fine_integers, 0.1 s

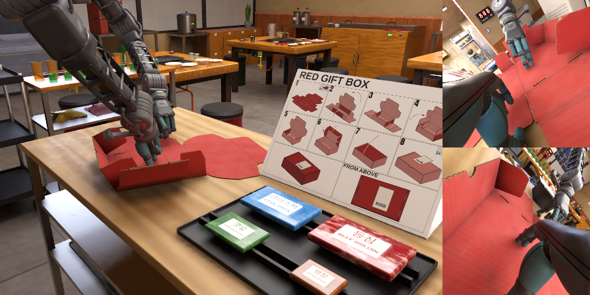R 210 -282 834, 23 2 -97, 1 100 3, 96, tips 15 -15 121, 24 105 125, 6 106 125, -10 41 66. L 265 -61 826, 5 -28 -96, -12 95 -28, 29, tips 16 -17 107, 16 -77 107, 6 -44 74, -10 -40 66. Base. Camera 156 -1242 1262, 23 90 -37, 97 -25 -1
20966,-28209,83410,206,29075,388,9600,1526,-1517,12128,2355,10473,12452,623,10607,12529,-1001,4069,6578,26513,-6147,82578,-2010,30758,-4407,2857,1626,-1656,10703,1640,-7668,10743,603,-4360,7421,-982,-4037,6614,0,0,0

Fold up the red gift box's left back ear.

20808,-28495,82115,223,29017,97,9028,1929,-768,12264,2522,9117,12768,615,10667,12568,-1000,4068,6585,26529,-6691,83324,-1991,30462,-5707,2550,1424,-1920,10552,1643,-7671,10739,604,-4360,7430,-982,-4033,6549,2,-1,-1
